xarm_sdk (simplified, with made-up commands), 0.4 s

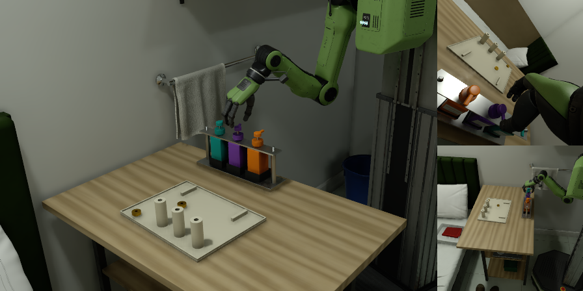R 465 -213 953, 4 -26 -97, 99 17 0, 51, tips 14 14 125, 24 79 125, 6 80 126, -10 40 66. Base. Camera 1223 1061 1505, -43 -81 -40, -87 49 -5
arm.set_servo_cartesian([465.5, -213.0, 953.0, -179.9, 15.1, 99.7])
arm.set_gripper_position(449)
arm.move_thumb(14.4, 13.8, 124.7)
arm.move_index(24.0, 79.1, 125.0)
arm.move_middle(6.2, 79.8, 125.6)
arm.move_ring(-9.9, 40.3, 66.0)
base.move(0.0, 0.0, 0.0)

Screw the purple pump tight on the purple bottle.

arm.set_servo_cartesian([465.7, -211.9, 947.4, -180.0, 15.0, 99.6])
arm.set_gripper_position(447)
arm.move_thumb(14.5, 13.5, 124.7)
arm.move_index(23.9, 79.9, 125.0)
arm.move_middle(6.2, 79.7, 125.1)
arm.move_ring(-9.9, 40.3, 66.1)
